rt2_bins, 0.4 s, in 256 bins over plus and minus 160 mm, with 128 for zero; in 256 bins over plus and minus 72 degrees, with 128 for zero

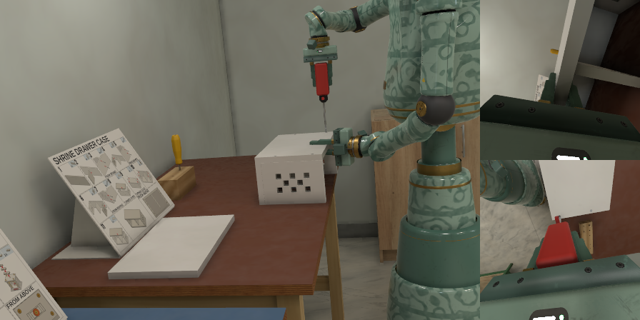R 326 -250 1120, 1 0 -100, 100 -6 1, 42. L 363 -52 939, 94 -34 0, 0 0 -100, 17. Base. Camera 298 1729 1297, 17 -96 -21, -98 -15 -11

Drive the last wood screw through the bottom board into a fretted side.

0 127 128 127 128 128 128 181 128 128 128 128 128 128 255 128 128 128
